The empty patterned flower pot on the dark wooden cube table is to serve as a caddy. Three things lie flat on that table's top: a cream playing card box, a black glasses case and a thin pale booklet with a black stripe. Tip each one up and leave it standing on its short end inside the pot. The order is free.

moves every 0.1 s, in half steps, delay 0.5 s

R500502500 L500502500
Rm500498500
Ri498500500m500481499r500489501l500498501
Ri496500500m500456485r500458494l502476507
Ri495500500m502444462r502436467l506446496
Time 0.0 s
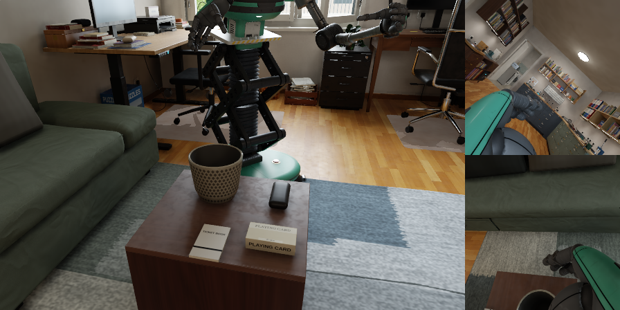C527 R482527502504569428412537531096t515488623i521606624m504606625r487607622l472604602e427461544 L607513512410495457458528586096t515512623i521394624m504394625r487393622l472396602e608543628

Ri496500500m502457456r503447447l507438468
Rm502480467r502475452l504460454
Rl502486464
Rm500498493r500500493l501500485
Rm500500495r500500498l501500497
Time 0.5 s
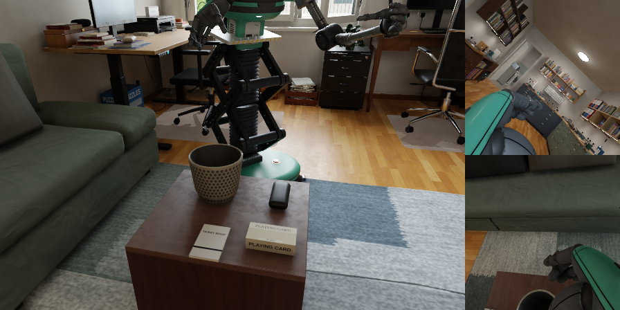C527 R482527502504569428412537531087t515488623i518605624m504575619r487580621l473591607e427461544 L607513512410495457458528586096t515512623i521394624m504394625r487393622l472396602e608543628

Rl501500498
R504506500502500496500r500500499
R508514500504502490500l500500498
R512520498508504482500l500500498e488510508
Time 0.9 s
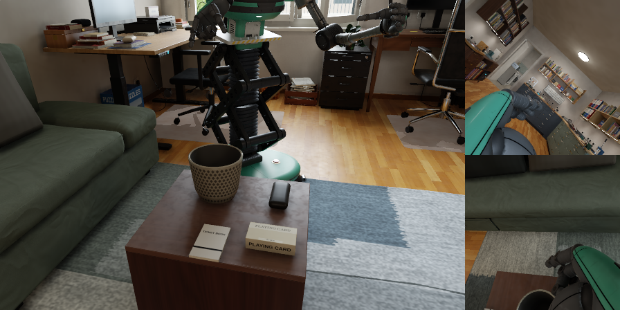C527 R482527502504569428412537531072t515488623i515605624m506543578r490540568l478539565e427461544 L607513512410495457458528586096t515512623i521394624m504394625r487393622l472396602e608543628

R518526496511506476500e488512508
R526528495513506468500e486518510
R536532495515508460500l500501499e484526510
R546532493517510452500e484530510
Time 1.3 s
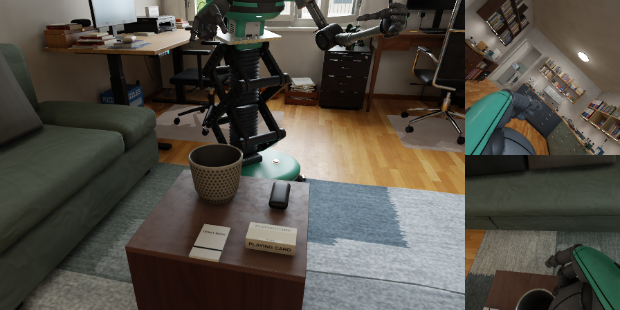C527 R482527502505570429413538531072t515488623i515605624m506544574r490540567l479538562e427461544 L607513512410495457458528586096t515512623i521394624m504394625r487393622l472396602e608543628

R558532491519512444500e482538510
R570524485517512436500e480546512
R580512478517514430500e482554510
R589500470516518422500e486558512
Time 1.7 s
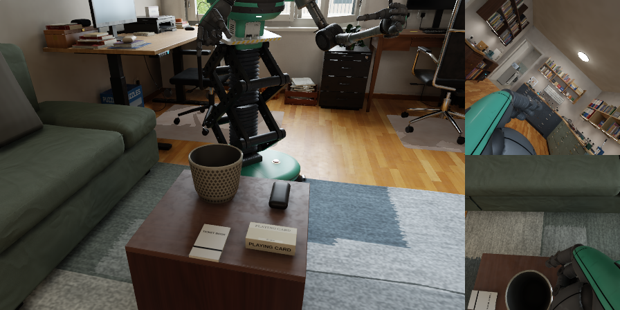C527 R487532501516574434423551538072t515488623i515605624m506544574r490540566l479538561e425464545 L607513511410495457458528586096t515512623i521394624m504394625r487393622l472396602e608544628

R595484460514522416500e488564508
R597464446512524410500e492568506
R591450432510528406500e498570504
R582434416508536404500e508576498
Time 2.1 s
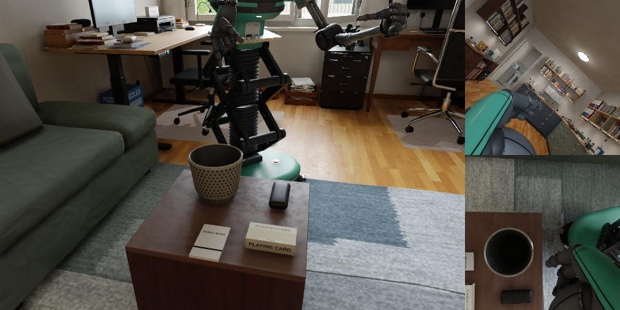C527 R501538499540570441452571552072t515488623i515605624m506544574r490540566l478539560e422471547 L607513512410495457458528586096t515512623i521394624m504394625r487393622l472396602e608543628

R566422399508542402500e516578494
R546414387508546402500e522570490
R519420378508552406500e528568489
R495432372510558408500e536568487
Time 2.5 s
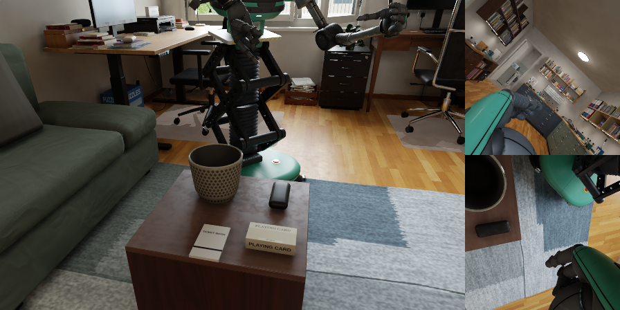C527 R520532490565544438507577563072t515488623i515605624m506544574r490540566l478539560e419483548 L607513512410495457458528586096t515512623i521394624m504394625r487393622l472396602e608543628

R473446371520564408500e542570487
R449458375532568405500e548568487
R428478384540568399500e552568491
R412508394546568399500e554562493
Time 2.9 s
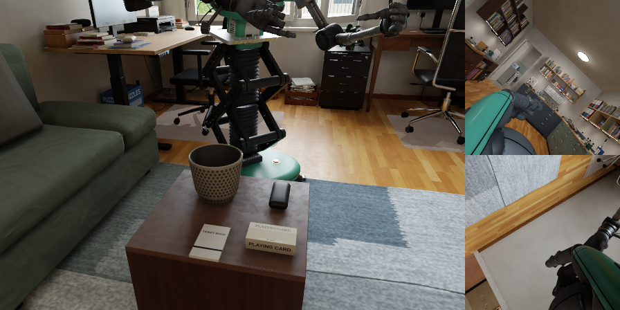C527 R531514469560505420570546555072t515488623i515605624m506544574r490540566l478539560e422499547 L607512512410495457458528586096t515512623i521394624m504394625r487393622l472396602e608543628

R408540412548566401500e558560493
R413576432552566407500e562554495
R425606454554566413500e566550495
R442626477556564419500e568544495
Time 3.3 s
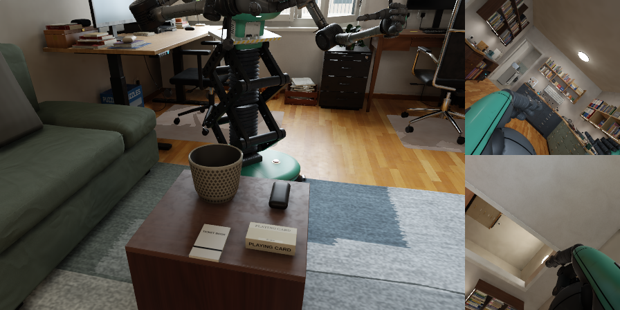C527 R523503442516496401597482517072t515488623i515605624m506544574r490540566l478539560e430513545 L607513511410495457458528586096t515512623i521394624m504394625r487393622l472396602e608543628

R456638497556564427500e572538496
R456622503551566443500e580528490
R458598505549564467500e590516480
R476572503548552493500e597500468
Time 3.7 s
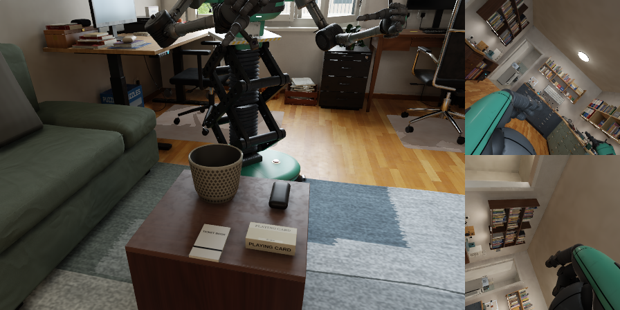C527 R504515426479533408560430461072t515488623i515605624m506544574r490540566l478539560e442526544 L607512511410495457458528586096t515512623i521394624m504394625r487393622l472396602e608544628

R504548508548538509500e597484462
R524530515548524515500e593472462
R536520523546516515500e585468468
R541512527544510513500e577464474
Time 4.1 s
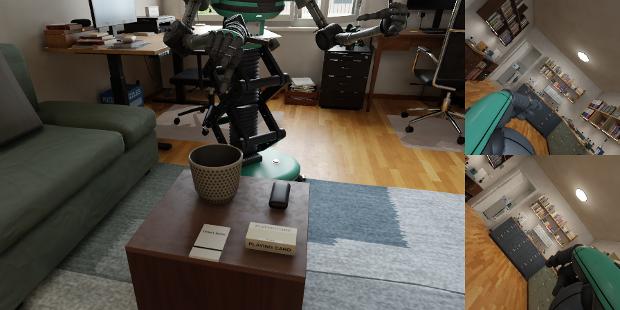C527 R493541426468574441499438422072t515488623i515605624m506544574r490540566l478539560e456534543 L607512512410495457458528586096t515512623i521394624m504394625r487393622l472396602e608543628

R543506529540506511500e566466479
R541500529534502509500e556466483
R537498527528502507500e546470487
R532494523522500506500e536472491
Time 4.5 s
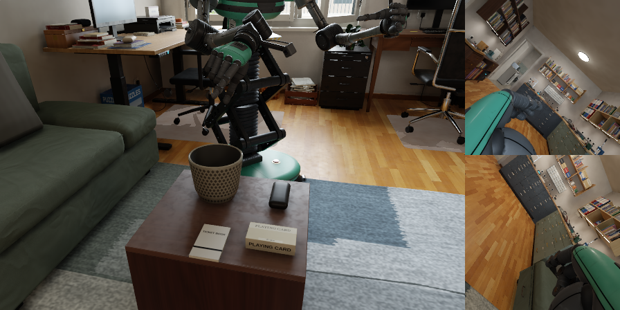C527 R493550429455585474481462409072t515488623i515605624m506544574r490540566l478539560e475532537 L607513511410495457457528586096t515512623i521394624m504394625r487393622l472396602e608543628

R524496519518500504500e528480493
R518496512512500502500e518484494
R508500506506500502500e508492496
R502500502e502496500
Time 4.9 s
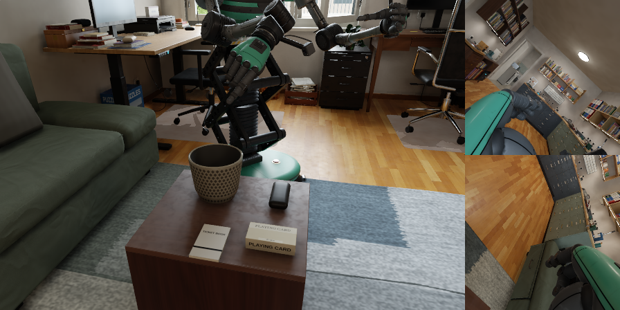C527 R502551437447585503478490403072t515488623i515605624m506544574r490540566l478539560e489525533 L607513511410495457458528586096t515512623i521394624m504394625r487393622l472396602e608543628

hold
hold
hold
hold
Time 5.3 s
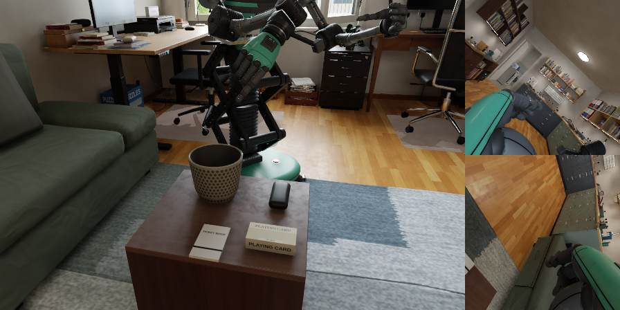C527 R506550441444582513478500402072t515488623i515605624m506544574r490540566l478539560e495521532 L607513512410495457458528586096t515512623i521394624m504394625r487393622l472396602e608544628

R500502500
R500504500
hold
hold
